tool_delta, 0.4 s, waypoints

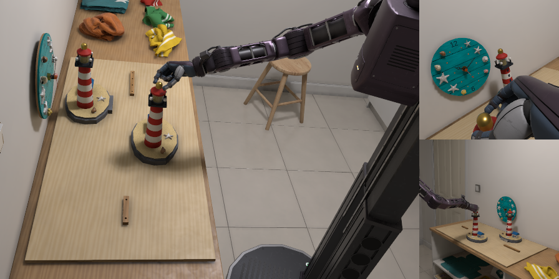R -23 752 1125, -56 54 -63, -75 0 67, 16, tips 13 19 105, 13 59 106, 5 37 63, -9 34 55, -18 33 50. Base. Camera 1032, 11 64 76, 99 -17 0

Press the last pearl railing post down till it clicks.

R497500502499501500499t500499500i500500500m500500500r500500500l500500500 B500500500
